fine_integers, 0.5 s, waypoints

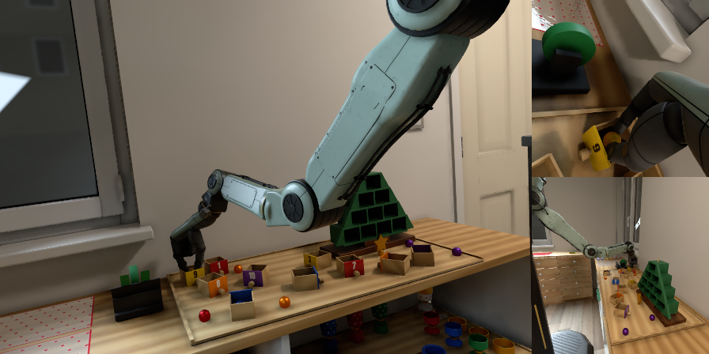R 639 -457 51, 0 -1 -100, 98 -22 0, 7, tips 20 37 149, 21 73 151, 8 53 83, -13 49 73. Base. Camera 256 514 391, 15 -98 -10, -99 -14 -10
63871,-45729,5063,24501,19558,-84,686,1991,3687,14918,2134,7277,15085,794,5288,8276,-1339,4941,7304,0,0,0

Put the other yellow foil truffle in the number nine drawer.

63873,-45728,5157,24494,19729,22,829,1987,3584,14918,2146,7381,15087,791,5282,8257,-1340,4943,7295,-16,0,-3
